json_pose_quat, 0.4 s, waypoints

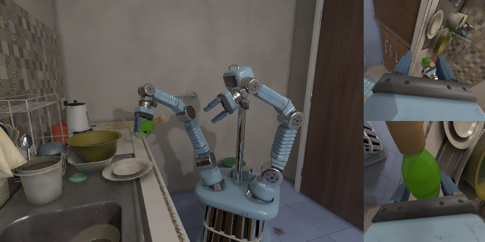R 437 -419 961, 36 12 -93, 93 -17 34, 73. L 399 -56 1066, 48 -65 -59, 53 -32 79, 62. Camera 1231 237 1221, -86 -46 -20, -47 88 -1
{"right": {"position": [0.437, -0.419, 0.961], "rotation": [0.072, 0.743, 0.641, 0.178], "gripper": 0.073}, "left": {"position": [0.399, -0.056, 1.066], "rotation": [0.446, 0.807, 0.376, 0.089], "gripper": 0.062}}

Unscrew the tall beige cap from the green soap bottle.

{"right": {"position": [0.474, -0.321, 0.966], "rotation": [0.034, 0.665, 0.694, 0.274], "gripper": 0.066}, "left": {"position": [0.414, -0.116, 1.085], "rotation": [0.376, 0.899, 0.015, 0.223], "gripper": 0.059}}
